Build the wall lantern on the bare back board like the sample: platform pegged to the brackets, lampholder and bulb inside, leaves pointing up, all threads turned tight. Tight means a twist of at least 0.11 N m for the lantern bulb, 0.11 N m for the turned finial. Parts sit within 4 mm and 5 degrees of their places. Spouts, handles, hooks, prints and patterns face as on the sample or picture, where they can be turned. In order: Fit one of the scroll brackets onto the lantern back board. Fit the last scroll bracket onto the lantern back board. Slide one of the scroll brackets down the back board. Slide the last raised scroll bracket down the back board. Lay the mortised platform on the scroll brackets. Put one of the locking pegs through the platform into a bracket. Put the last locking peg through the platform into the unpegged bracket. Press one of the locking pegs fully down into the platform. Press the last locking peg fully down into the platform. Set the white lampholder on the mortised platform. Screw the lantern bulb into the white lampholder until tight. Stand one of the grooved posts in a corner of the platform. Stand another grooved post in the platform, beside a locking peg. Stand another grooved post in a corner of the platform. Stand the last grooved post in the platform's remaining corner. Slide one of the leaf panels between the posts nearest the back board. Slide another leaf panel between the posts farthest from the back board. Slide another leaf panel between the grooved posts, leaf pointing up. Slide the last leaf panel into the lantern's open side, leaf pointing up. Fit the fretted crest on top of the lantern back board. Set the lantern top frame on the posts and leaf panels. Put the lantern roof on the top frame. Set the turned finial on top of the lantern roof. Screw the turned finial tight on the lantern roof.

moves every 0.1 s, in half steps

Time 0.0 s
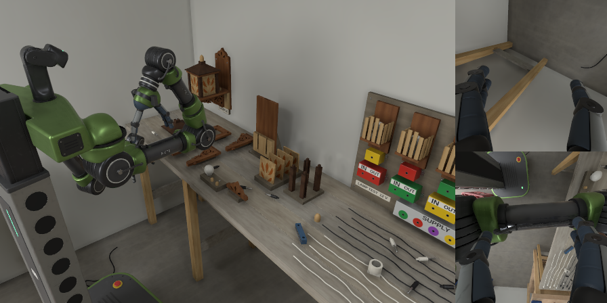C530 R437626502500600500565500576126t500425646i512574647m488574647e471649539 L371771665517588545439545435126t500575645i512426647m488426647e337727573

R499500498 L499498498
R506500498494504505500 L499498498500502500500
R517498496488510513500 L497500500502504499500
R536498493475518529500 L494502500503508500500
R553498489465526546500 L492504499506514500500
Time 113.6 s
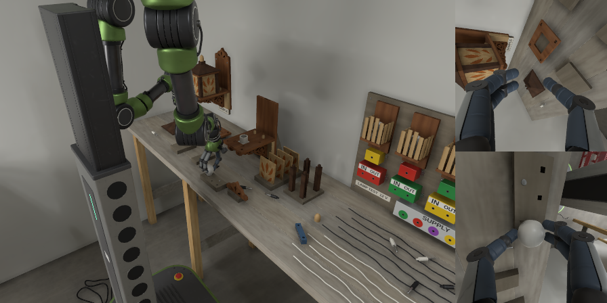C530 R475715581478595476436467431039t500470645i512526647m488527647e470627501 L451665646525566571480575437040t500529646i512472646m488472647e393630547

Rt500511498i500496499m500492498
Rt500512497i500495498m500492498
R499496498
R499478498i500493498m500491498
R502458499
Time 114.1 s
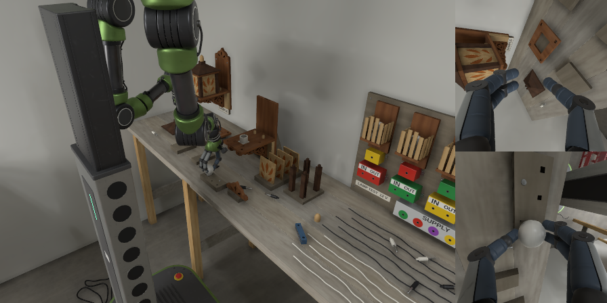C530 R475714581478595476436467431036t500473645i512526647m488526647e470627501 L451665646525566571480575437040t500529646i512472646m488472647e393630547

R506438498i500492498
R516426497m500490497
R541414496500498500500t500510497
R569404494500496500500
R594396496499492498500t500511497
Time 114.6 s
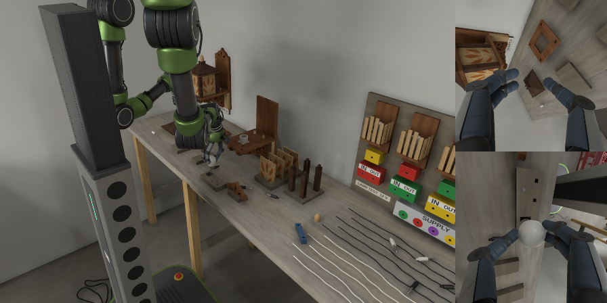C530 R480701581478595477436468430036t500473645i512525646m488526647e471628497 L451665646525566571480575437040t500529646i512472646m488472647e393630547

R609392501499490498500i500491498m500489497
R614388510499488498500t500513496i500490497m500488497
R612386523499486498500
R603388541499486498500
R593392563499484498500
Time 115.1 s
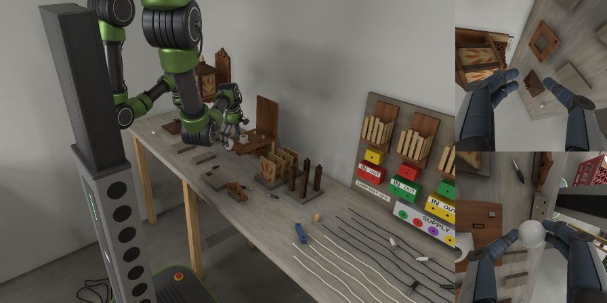C530 R501680584480595475441468426035t500473645i512525646m488526647e477626502 L451665646525566571480575437040t500529646i512472646m488472647e393630547

R583406587499484498500
R570424606499484498500
R557456609502486499500
R542486598502488499500
R527516569
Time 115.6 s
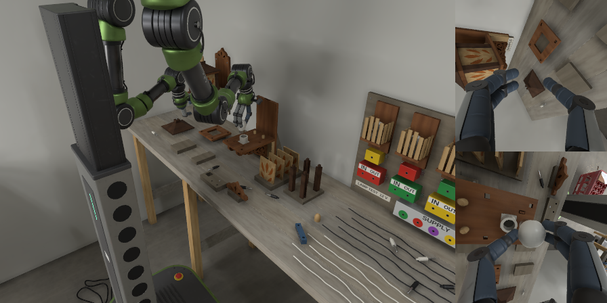C530 R514667601483595472448467421035t500473645i512525646m488526647e486614523 L451665646525566571480575437040t500529646i512472646m488472647e393630547

R514530541502494499500
R506528516
hold
hold
hold
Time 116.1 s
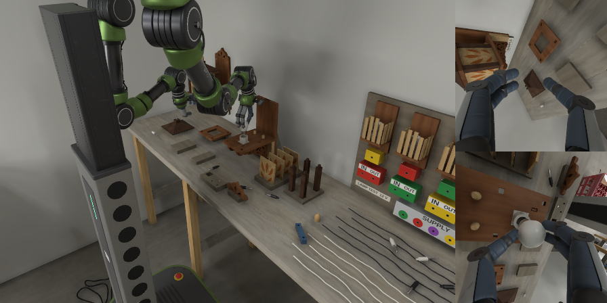C530 R516672608484595472451468419035t500473645i512525646m488526647e488610528 L451665646525566571480575437040t500529646i512472646m488472647e393630547

hold
R500510500
R498520501
R498526501498500501500
R497528500
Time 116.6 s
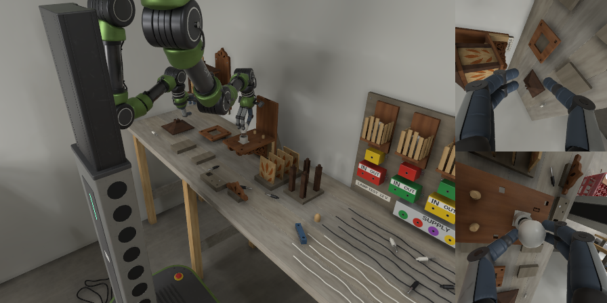C530 R516674609484595472451468419035t500473645i512525646m488526647e488610528 L451665646525566571480575437040t500529646i512472646m488472647e393630547

R499528498
R499528496501502502500
R500520497503516500500
R502510496503538500500
R502504493500576500500
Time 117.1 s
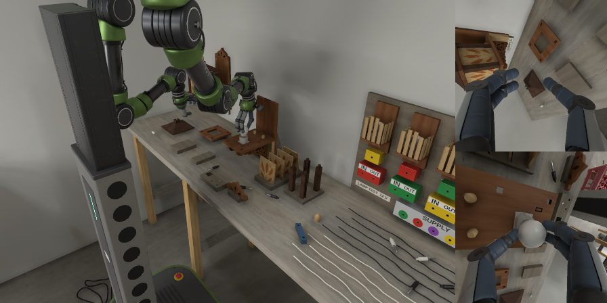C530 R516678609481595474443468424035t500474644i512526646m488526647e488609529 L451665646525566571480575437040t500529646i512472646m488472647e393630547

R502504493500610500500
R503504492500634500500
R502504490500646500500
R502504490500650500500
R501504492500652500500
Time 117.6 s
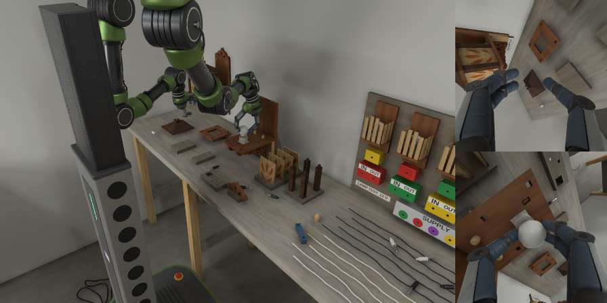C530 R516679608467594495407467485035t500474644i512526646m488526647e489610528 L451665646525566571480575437040t500529646i512472646m488472647e393630547

R499504490499654498500
R498504491499654498500
R498504491499654498500
R499504493499652498500t500511498
R498504494500652500500
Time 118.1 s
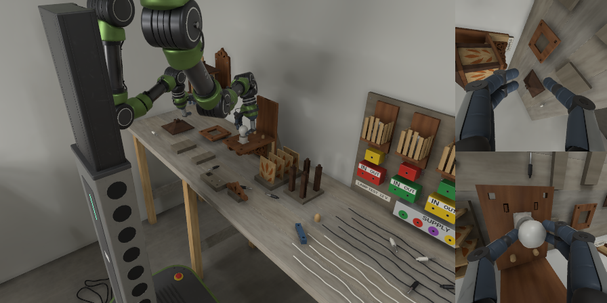C530 R516679608480594527444467576035t500474644i512525646m488526647e488612526 L451665646525566571480575437040t500529646i512472646m488472647e393630547

R498504494498652501500
R496504495498654501500
R496504495498654501500
R495504497498654501500
R496504498500652503500
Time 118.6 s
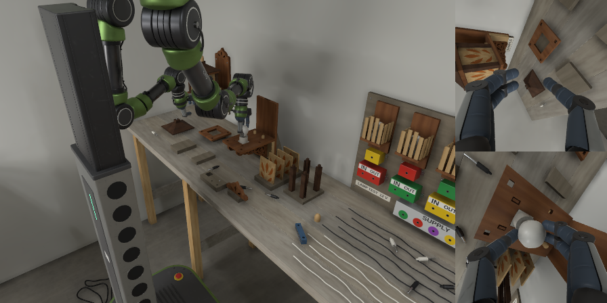C530 R515679609509594532525467591035t500474645i512525646m488526647e487612525 L451665646525566571480575437040t500529646i512472646m488472647e393630547

R496504498500652503500
R497504500501652502500
R497504500501654502500
R498504501501654502500
R500504500503654503500
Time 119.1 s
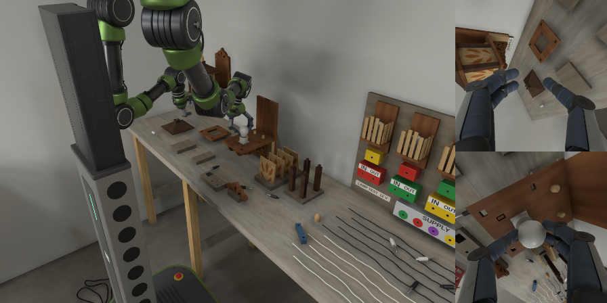C530 R515679609533594507592467519035t500473645i512525646m488526647e486612526 L451665646525566571480575437040t500529646i512472646m488472647e393630547

R500504500503652503500
R501504502503652503500
R503504500501652502500
R503504500501654502500
R504504499503654500500
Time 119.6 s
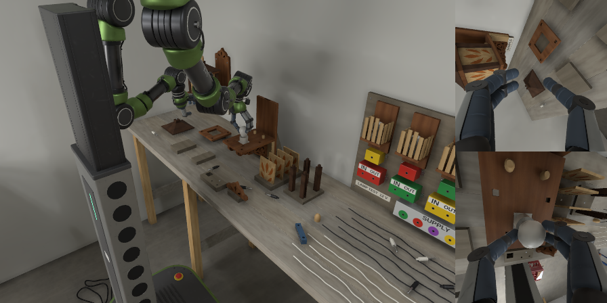C530 R516679609524594476566467433035t500473645i512525646m488526646e487610528 L451665646525566571480575437040t500529646i512472646m488472647e393630547

R506504500503654500500
R504504499503648500500
R504504499503626500500
R503504497503596500500
R502504499502560499500
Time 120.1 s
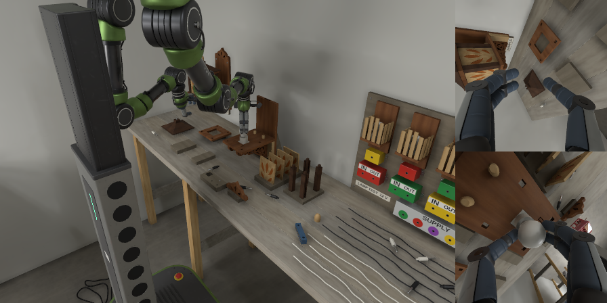C530 R516679609498594467494467406035t500473645i512525646m488526646e488609529 L451665646525566571480575437040t500529646i512472646m488472647e393630547

R500502497502532499500
hold
hold
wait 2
Rt500509498i500493499m500491498
R500500497500498500500t500503499i500498499m500497499
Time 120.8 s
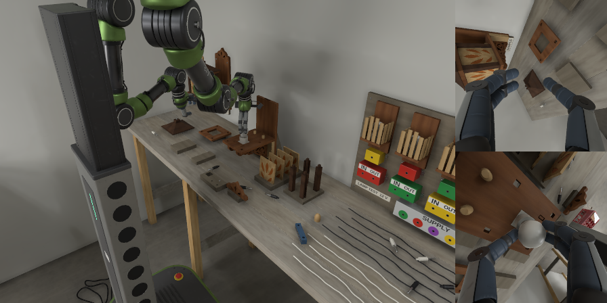C530 R516679609496595468485468407035t500473645i512525646m488526646e488609529 L451665646525566571480575437040t500529646i512472646m488472647e393630547

R499500498500482500500t500499500i500501500m500501500
R497500497500460500500t500498500i500502500m500502500
R495500497500424500500t500497500i500503500m500503500
R493498495500390500500t500496500i500504500m500504500
R493498495500366500500t500491500i500508500m500508500
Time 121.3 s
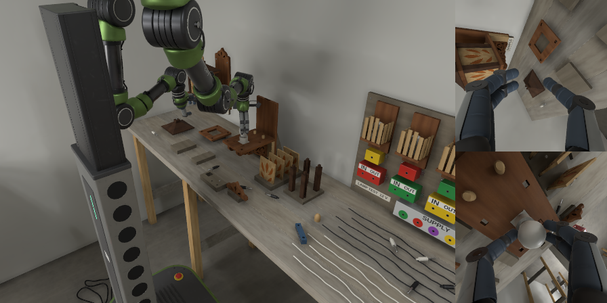C530 R516680609503594467507467406041t500471645i512528646m488529647e488609529 L451665646525566571480575437040t500529646i512472646m488472647e393630547

R493498495500356500500m500506500
R495498494500350500500t500495500
R496498495501350502500
R498496494501348502500
R498498494501348502500
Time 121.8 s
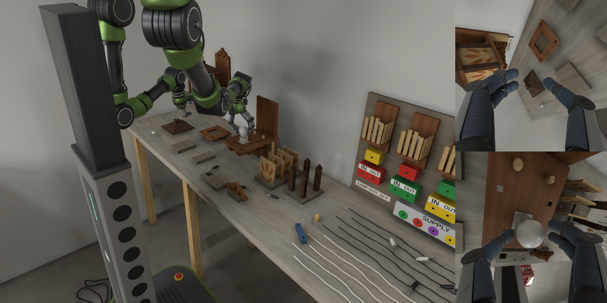C530 R516679609530594486585467459055t500463645i512535646m488535646e487611527 L451665646525566571480575437040t500529646i512472646m488472647e393630547

R499498493498348501500
R499498493498348501500
R499498493497350500500
R499498493498350501500
R501498492500350500500
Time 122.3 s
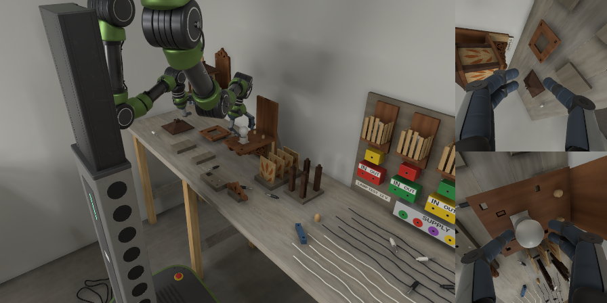C530 R516679608530594515585467542055t500463645i512535646m488535646e487612526 L451665646525566571480575437040t500529646i512472646m488472647e393630547

R502498493498348501500
R502498493499348498500
R503498495499348498500
R503498495499348498500
R505498496497348500500
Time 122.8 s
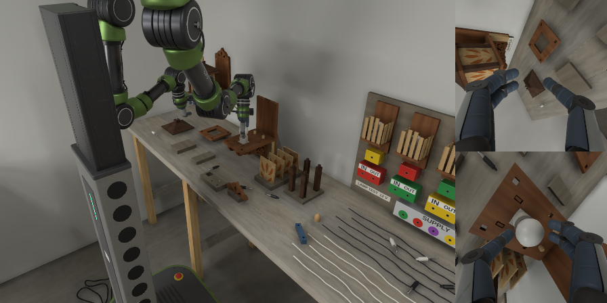C530 R516679608500594534502466594055t500463645i512535646m488535646e487612525 L451665646525566571480575437040t500529646i512472646m488472647e393630547

R503498497497348500500
R504496499499348498500
R504498499499348498500
R503498500500348497500
R503498500500350497500
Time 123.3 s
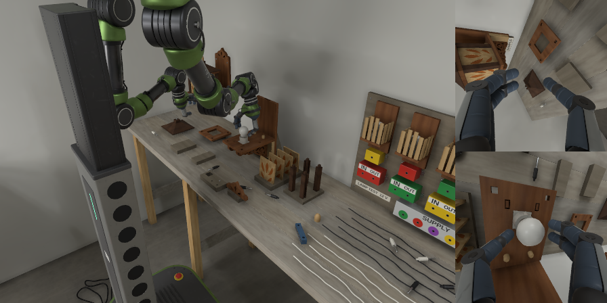C530 R516679609472594518422466552055t500463645i512535646m488535646e488611527 L451665646525566571480575437040t500529646i512472646m488472647e393630547

R501498502500350497500
R501498502500350497500
R500498503500348497500
R498498501500348497500
R498498501500352497500
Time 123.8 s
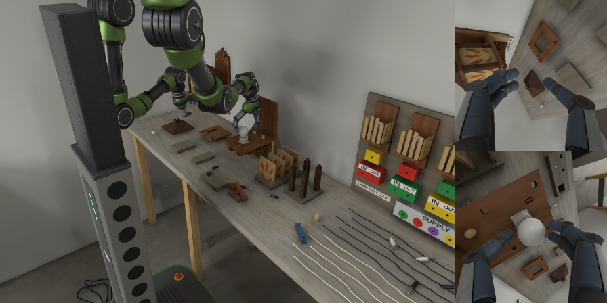C530 R516679609468594490410467471055t500463645i512535646m488535646e489609529 L451665646525566571480575437040t500529646i512472646m488472647e393630547

R498498501502376499500
R498498501502404499500
R500498500502442499500
hold
hold
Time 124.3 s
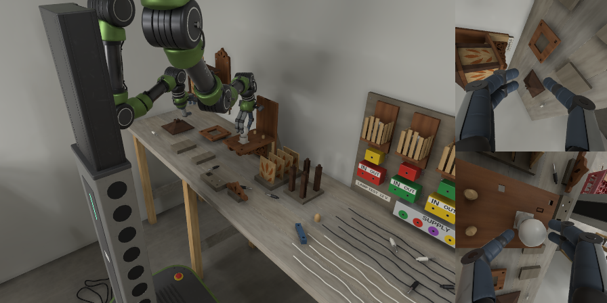C530 R516679609483595472450467420055t500463645i512535646m488535646e488609529 L451665646525566571480575437040t500529646i512472646m488472647e393630547

R499498496500496500500
hold
hold
Rt500504500i500496500m500496500
Rt500512500i500489500m500488500
Ri500489500
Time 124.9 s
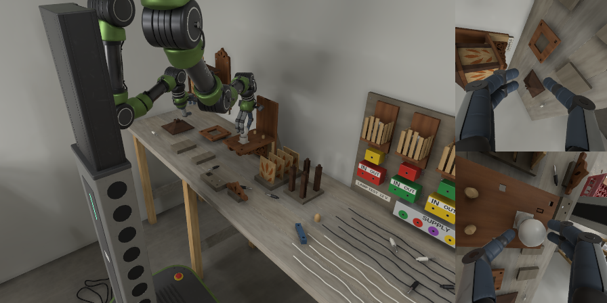C530 R516679609484595472452467418048t500467645i512532646m488532647e488609529 L451665646525566571480575437040t500529646i512472646m488472647e393630547

Rt500512500i500489500m500488500
Rt500501500i500499500m500499500
Rt500504498i500497499m500496498
Rt500509496i500493498m500492497
Rt500511496i500492497m500491497
Rt500512497i500490498m500489498
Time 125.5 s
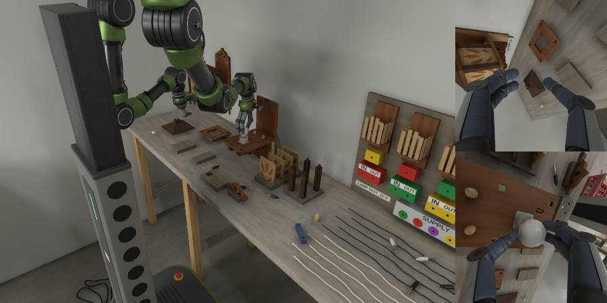C530 R516679609484594472452467419036t500474644i512527646m488527646e488609529 L451665646525566571480575437040t500529646i512472646m488472647e393630547

R500498497
R500500497501502502500
R500500497501518502500
R502500496501538502500
R503500495500576500500
R502502493500608500500
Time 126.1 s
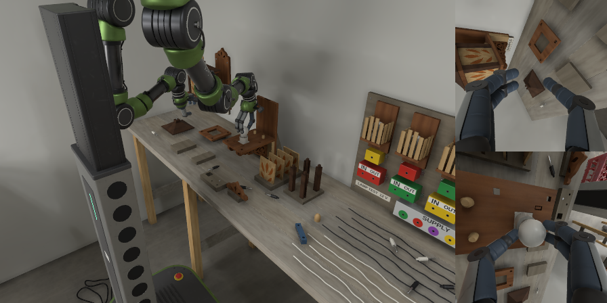C530 R516679609477594476435467431036t500474645i512526646m488527647e489609529 L451665646525566571480575437040t500529646i512472646m488472647e393630547

R503502492500634500500
R503502492502646499500
R502502490502650499500
R501502492500652500500
R499500490500652500500
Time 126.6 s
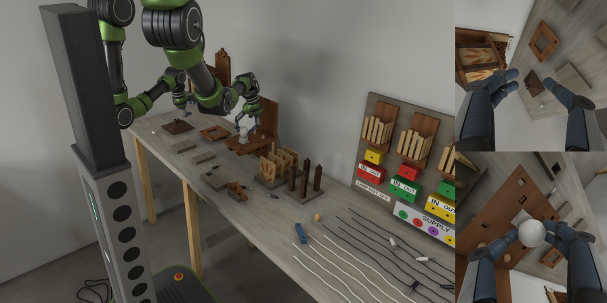C530 R516679608467594505407466513035t500474645i512526646m488526647e489610527 L451665646525566571480575437040t500529646i512472646m488472647e393630547

R498500491500652500500
R498502491499652498500
R496502493497652500500
R495502494498652501500
R495502494498650501500
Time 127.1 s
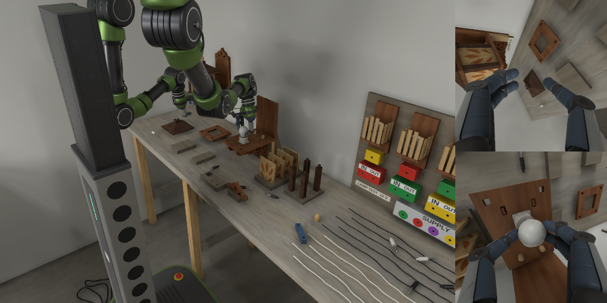C530 R516679608487594531461467586035t500474645i512526646m488526647e488612525 L451665646525566571480575437040t500529646i512472646m488472647e393630547

R495502497498650501500
R495502497500650503500
R493502498500652503500
R494502500500652503500
R494502500500652503500
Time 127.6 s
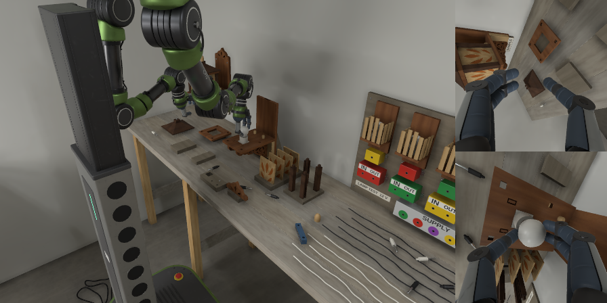C530 R516680608518594528550467580035t500474644i512526646m488526647e487612525 L451665646525566571480575437040t500529646i512472646m488472647e393630547

R496502501501652502500
R494502502501652502500
R495502504501652502500
R497502503503652503500
R498502504503652503500
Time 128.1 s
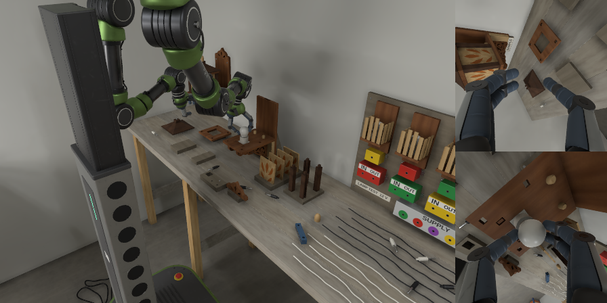C530 R516680609533594500594467502035t500474645i512526646m488526647e487611527 L451665646525566571480575437040t500529646i512472646m488472647e393630547

R500502503504652502500
R501502504503652500500
R503502503503652500500
R503502503503652500500
R503502503503652500500
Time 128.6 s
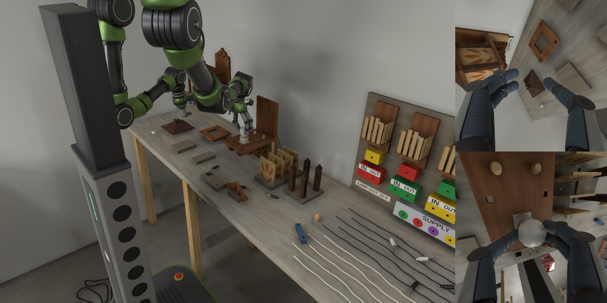C530 R516680609518594472552466422035t500474645i512526646m488526647e488609529 L451665646525566571480575437040t500529646i512472646m488472647e393630547

R504502502503648500500
R503502500503626500500
R501502502504596499500
R500502500504560499500
hold
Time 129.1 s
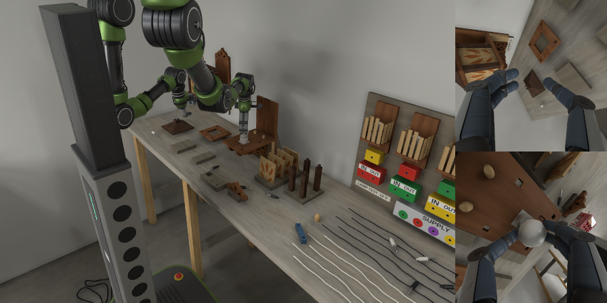C530 R516680609496594467491467406035t500474645i512526646m488526647e488609530 L451665646525566571480575437040t500529646i512472646m488472647e393630547

hold
hold
R499500498500500500500
hold
hold
Rt500508498i500492498m500492498
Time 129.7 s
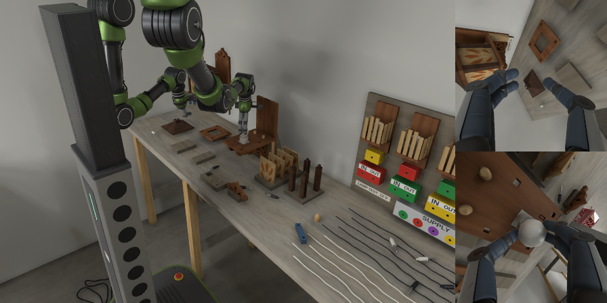C530 R516680609495594468485467407037t500473645i512527646m488528647e488609530 L451665646525566571480575437040t500529646i512472646m488472647e393630547

Rt500503499i500497499m500497499
Rt500499500i500501500m500501500
Rt500498500i500502500m500502500
Rt500497500i500503500m500503500
Rt500496500i500504500m500504500
Rt500492501i500508500m500508500
Ri500506500m500506500
hold
Rt500497500
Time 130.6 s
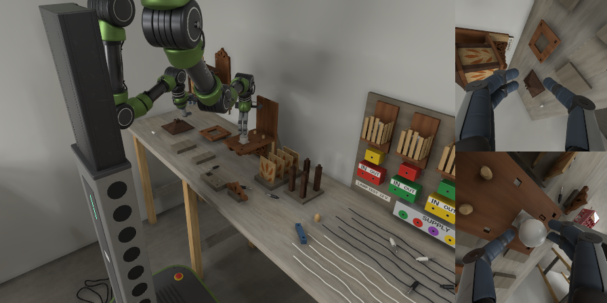C530 R516680609495595468486467407054t500465645i512535646m488535647e488609529 L451665646525566571480575437040t500529646i512472646m488472647e393630547

R499498496500498500500
R499496496504486499500
R499496496507468499500
R498494494513438500500
R496492493518412503500
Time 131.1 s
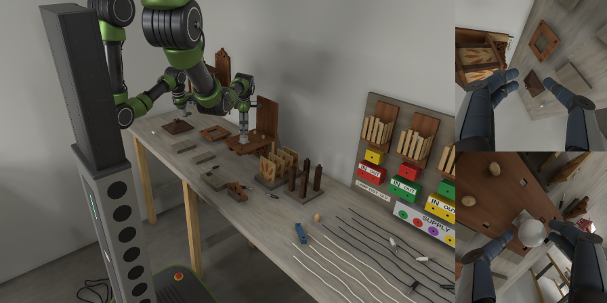C530 R516680609501596471504471404056t500463645i512536646m488536647e488611527 L451665646525566571480575437040t500529646i512472646m488472647e393630547

R498490491522394505500
R498492491523384509500
R501492492525380513500
R500492494521378516500
R502492496520378520500
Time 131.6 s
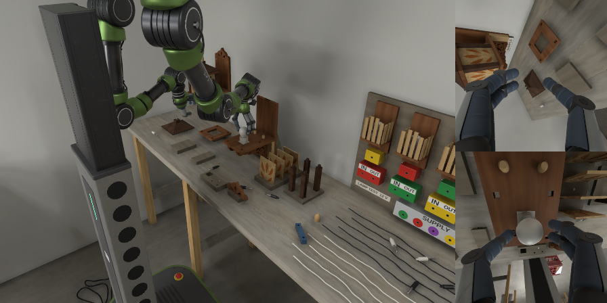C530 R516679608509599490571487431056t500463645i512536646m488536647e489614522 L451665646525566571480575437040t500529646i512472646m488472647e393630547

R503490497517382523500
R503492497513400521500
R500492497509424516500
R500494497503452510500
hold
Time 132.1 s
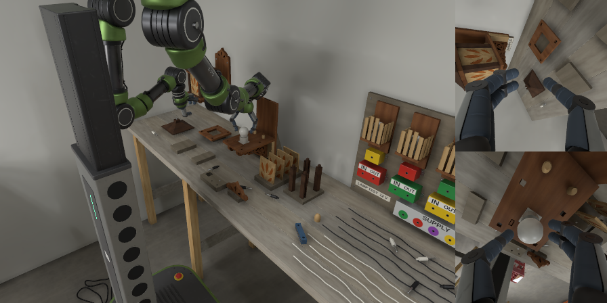C530 R516678608500600500598500480056t500463645i512536646m488536647e495608527 L451665646525566571480575437040t500529646i512472646m488472647e393630547

hold
hold
hold
hold
Rt500508500i500492500m500491500
Rt500512500i500488500m500488500
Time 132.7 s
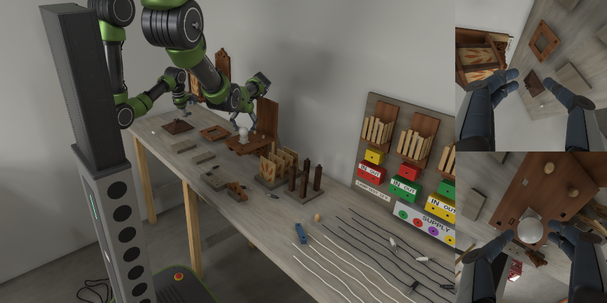C530 R516677608500600500598500482054t500464645i512535647m488535647e496607528 L451665646525566571480575437040t500529646i512472646m488472647e393630547

Rt500512500i500488500m500488500
Rt500502500i500499500m500499500
Rt500502499i500500499m500499499
Rt500507497i500497498m500496498
Rt500512496i500492498m500491497
hold
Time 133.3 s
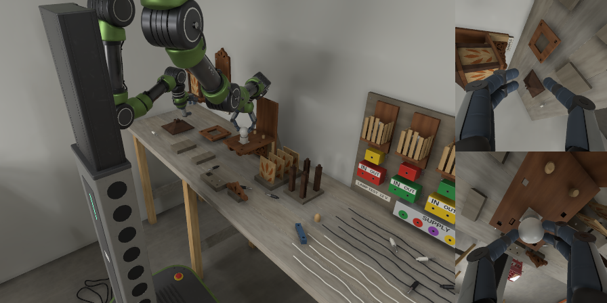C530 R516678608500600500598500482035t500473644i512526646m488525646e496607528 L451665646525566571480575437040t500529646i512472646m488472647e393630547

Rt500512497i500492498m500491498
Rm500491498
R500498497501508502500i500492498
R500498497503526500500
R500500497502556499500
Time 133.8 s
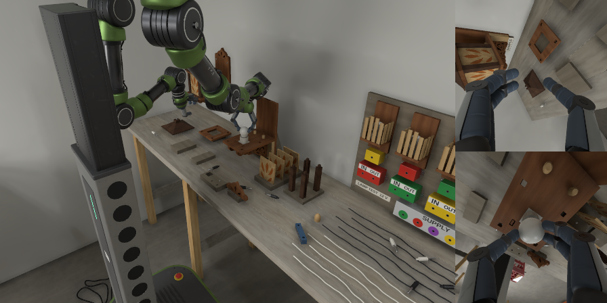C530 R516677608500600500597500476034t500474644i512525646m488525646e496608528 L451665646525566571480575437040t500529646i512472646m488472647e393630547

R499500496500590500500
R499500496500618500500
R499500496501634502500
R499498496503642500500
R499498496503644500500
